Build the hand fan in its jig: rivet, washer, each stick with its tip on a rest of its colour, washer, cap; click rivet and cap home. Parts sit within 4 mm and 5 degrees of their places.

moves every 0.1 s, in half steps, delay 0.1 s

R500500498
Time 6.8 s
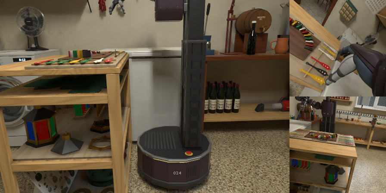C516 R453455648500600500400500503081t513490603i518589604m503590605r489590602l476588586e517416702

Rm500499500
Ri498500500m500484499r500491501l500498501
Ri496500500m500463488r500464495l502480506
Ri496500500m501452468r502446473l505455497
Ri497500500m502463463r502456456l506448473
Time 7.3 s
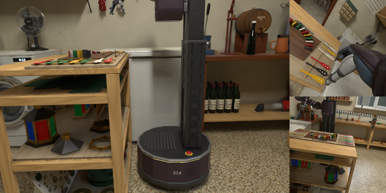C516 R453455648500600500400500503069t513490603i514589604m504553594r489555597l478567591e517416702

Rm502483472r502478462l504466460
hold
Rm500499494r500500495l500500487
Rt500501500i500499500m500500496r500501495l500501495
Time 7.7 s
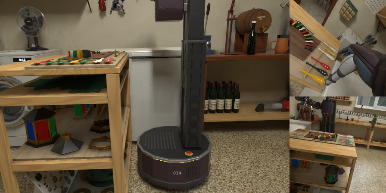C516 R453455648500600500400500503061t513489603i513589604m505536565r491533559l482533552e517416702

R500504492t500508501i499491500r500501496l500500498
R497510484500498500500t500512496i500487494
R494522470498494500500t500515490i500485488
R489536455498492500500t500513487i500488488
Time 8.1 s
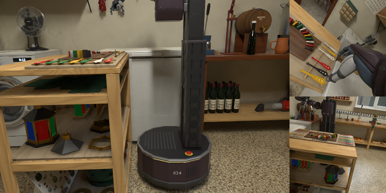C516 R452457646500600499400500502041t513502601i513574599m505537563r491534555l482533550e515415701

R485546441496490500500t500511490i500491493
R482550429496488500500t500504499i500497499e434484474
R481552421496488500500t501513498i502488496m500500498r500500498l501500498e422488467
R483552417496486500500t500504498i500497498m500500499r501500500l501500500e418490461
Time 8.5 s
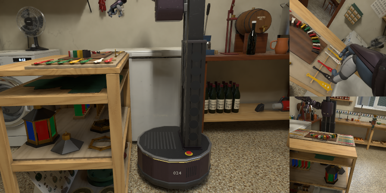C516 R449467632501600497400500494021t513516593i514562591m505537562r491534555l482533549e503411696

R487552417494486500500t500501497i500500499m500500501r500500501e419492455
R491552416494486500500m500500501r500500501l500500501
R493552416494488500500
R495552416494486500500
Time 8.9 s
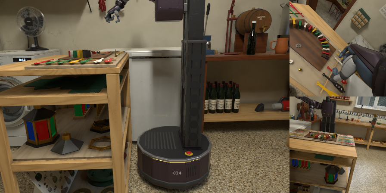C516 R447477616501600494401500485024t513514590i513565591m505537562r492534556l482533550e486410686

R497552418494486500500
R501552416494486500500e428528438
R505552416494488498500e432532432
R509552413496486498500e436536430
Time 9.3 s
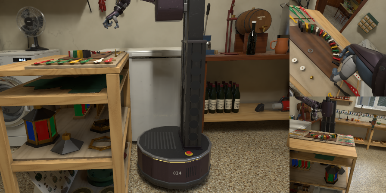C516 R447488600503600491403501476024t513514590i513565591m505537562r492534556l482533550e472415673

R513552413496486498500e440546429
R515552413494486500500e446550429
R519552413494488500500e452550427
R521552411494488500500
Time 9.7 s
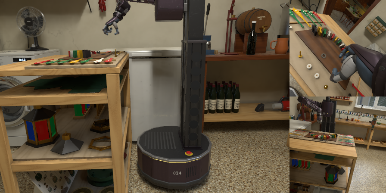C516 R450497585504599488405500468024t513514590i513565591m505537562r492534556l482533550e461424659

R523548411496486498500
R525542408496486498500
R525530416496488498500e480534427
R524518422496488500500e486524431
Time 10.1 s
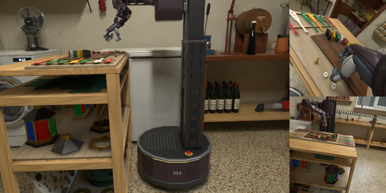C516 R454505568507599486408501460024t513514590i513565591m505537562r492534556l482533550e455434643

R519518441496490500500e491522448
R514526459e496530464
R509532477e499532476
R503530490e499526488
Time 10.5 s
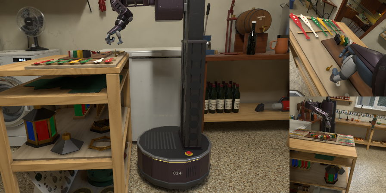C516 R457510559508599485410500456024t513514590i513565591m505537562r492534556l482533550e454439635

R502518498
R502510500
hold
hold
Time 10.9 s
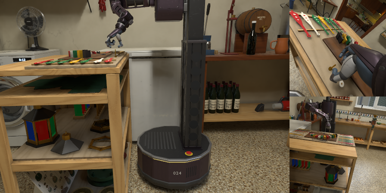C516 R457512559507599485410500456024t513514590i513565591m505537562r492534556l482533550e454441634

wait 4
R500498500500498500500
hold
hold
R502500498
hold
hold
hold
R502500498
